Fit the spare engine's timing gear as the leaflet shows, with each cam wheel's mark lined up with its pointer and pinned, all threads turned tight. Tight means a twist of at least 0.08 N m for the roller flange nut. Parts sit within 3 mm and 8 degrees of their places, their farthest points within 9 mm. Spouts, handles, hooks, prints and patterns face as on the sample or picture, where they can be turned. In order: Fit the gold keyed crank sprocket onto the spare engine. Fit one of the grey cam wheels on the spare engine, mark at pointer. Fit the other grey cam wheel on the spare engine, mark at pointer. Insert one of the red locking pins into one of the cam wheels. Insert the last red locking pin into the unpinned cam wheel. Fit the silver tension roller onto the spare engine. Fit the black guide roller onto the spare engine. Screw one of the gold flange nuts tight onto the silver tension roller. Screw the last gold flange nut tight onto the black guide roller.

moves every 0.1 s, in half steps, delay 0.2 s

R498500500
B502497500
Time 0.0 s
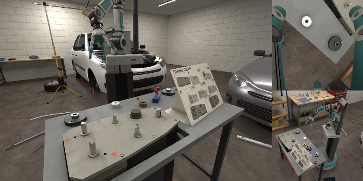C519 R447510462519590461410501457158t500410647i585472647m553573647r447573647l415472647e464406571

B507490500
B515480500
B522471499
B528462499
B532456499
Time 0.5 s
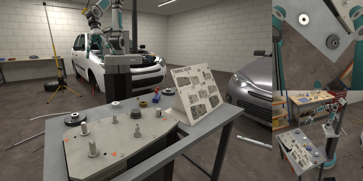C519 R441510456519590461410500457158t500410647i585472647m553573647r447573647l415472647e457406564

B535451499
B537448499
B538448499
B537449498
B535452498
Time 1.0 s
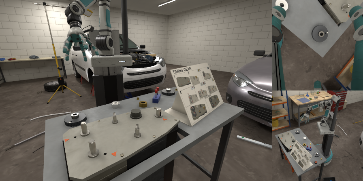C519 R420510434519590461409501458158t500410647i585472647m553573647r447573647l415472647e439406546

B531458499
B526465500
B520473500
B513482499
B506492499
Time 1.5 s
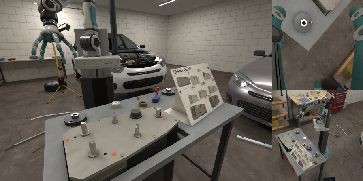C519 R398511412519590461409501458158t500410647i585472647m553573647r447573647l415472647e416406522

hold
hold
R502498502
hold
hold
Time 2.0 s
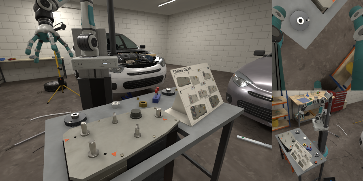C519 R397510411519590461409501458158t500410647i585472647m553573647r447573647l415472647e414406520

hold
hold
hold
R513498498502500500500t500503500i497501500m498498500r502498500l503501500
R531496496504500503500t500506500i494502500m496495500r504495500l506502500
R559490488506502503500t500509500i492503500m495493500r505493500l508503500
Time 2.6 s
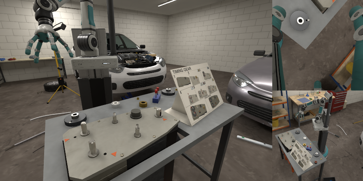C519 R397510411519590461409501458158t500410647i585472647m553573647r447573647l415472647e414406521

R584486483507502505500i498501500m499498500r501498500l502501500
R605484481507502505500t500509502i486505503m492488503r508488503l514505503
R616484478508502503500t500497500i500500499m500499500r500499500l501500500
R618484479508502501500t500498499i498501499m499498499r502498499l502501499
R618484479508502501500t500500499i502499498m501501498r499501498l498499498
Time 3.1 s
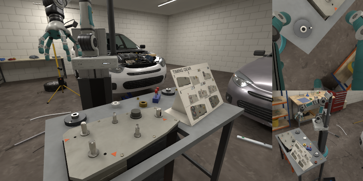C519 R414508408514593466409499459145t500421647i577475648m548566648r452566648l423475648e410406521

R618484479506502499500t500504500i496501500m498498500r502498500l503501500
R620484479507502497500t500519502i473508502m484479502r516479502l526508502
R618482479t500501500i501500500m500501500r500501500l500500499
R618482479503500494500t500497499i506498499l495498499
R617484481503500492500m508511498r492511498
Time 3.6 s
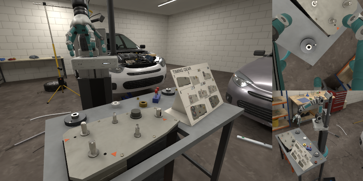C519 R450503402512595472408500461120t500429648i562480648m539554649r461554649l437480649e410405506

R615484480501500492500
R616484478501502492500
R616482478500502490500
R615482480500500490500
R613482482502500488500
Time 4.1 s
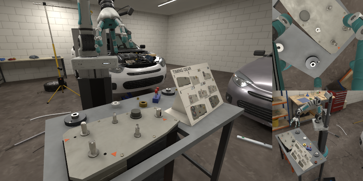C519 R483499396516595474407505463140t500422647i574476647m546563647r455563647l427476647e420407491

R615484480507500485500
R616482478511498482500
R614482478518496477500
R612482478524494470500
R612484476531494463500
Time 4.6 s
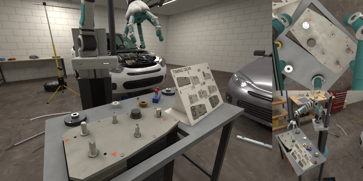C519 R516495391527594481409519463140t500422647i574476647m546563647r455563647l426476647e435414477

R610484475538492460500
R604484476540492459500
R600486478540492457500
R589492480538492460500
R579500482533492463500
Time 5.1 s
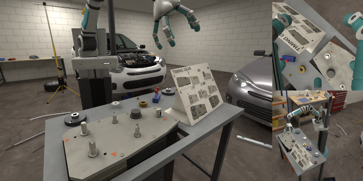C519 R547491385557582512424557471140t500422647i574476647m546563647r455563647l426476647e450434455

R555510488523496472500
R523520494513498484500
R502516498
hold
hold
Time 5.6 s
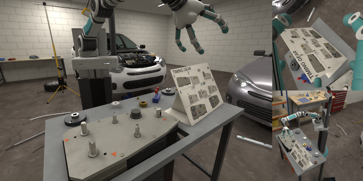C519 R563493382572563531440578482140t500422647i574476647m546563647r455563647l426476647e456452445

hold
R498498502
Rt500502500l499500500
R491502504498500500500t500505500i497501500m499498500r501498500l502501500
R480508507496498501500t500508500i494502500m497495500r503495500l506502500
R460520509493496507500t500510500i491503500m495492500r505492500l509503500
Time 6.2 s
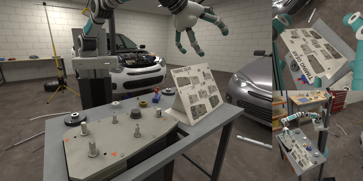C519 R563495382572562531440578482138t500424647i574476647m546563647r455563647l426476647e456452445

R439538513488492510500t500509500i489504500m494491500r506491500l510503500
R423552521481490513500i489504500m493491500r506491500l510503500
R414562527479488516500t500504500i489504500m493491500r506491500l510503500
R412566535478486520500t500504500i489503500m493491500r507491500l510504500
R416570537478484520500t500505500i489503500m493491500r507491500l510504500
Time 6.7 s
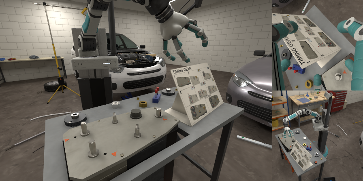C519 R547507386564572527435569468111t500435647i559481647m537551647r463551647l440480647e449438450

R421572544478482520500t500507500i489503500m493491500r507491500l511504500
R424574551478482522500t500508500i495502500m494491500r506491500l511503500
R430574558478482522500t500508500i495502500m497496500r503496500l505501500
R439574564480482523500t500509500i496501500m498497500r503497500l504501500
R448576572482480523500t500505500
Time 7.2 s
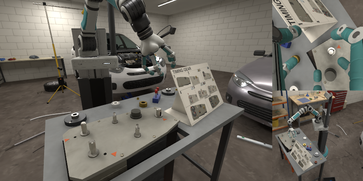C519 R525528398545587519431547445084t500445647i547485647m528539647r472539647l454485647e444427460

R455576577482480523500t500505500
R463574583484480523500i496502499m497496499r503496499l505502499
R468572586484480523500t500508498i488504497m492490497r507490497l512504497
R476572589485482524500t500501500i499500500m499499500r500499500l501500500
R485570593485482524500t500501500i503499500m502503500r498502500l497499500
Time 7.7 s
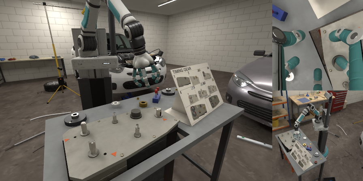C519 R514549419523597510436522426072t500454646i541487646m525535646r475535646l460487646e446422469

R491570594488482522500t500498501i506498501m504505501r496505501
R498572591490482521500
R499574573493486515500
R499574549494492509500
R497564528497496506500
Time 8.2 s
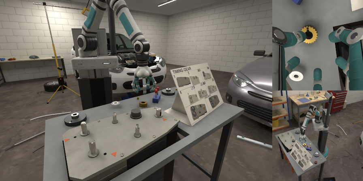C519 R512569442503600501446502416075t500454647i543486646m527537646r473537646l457486646e457426475

R498544512
R497522504
R498508502
hold
hold
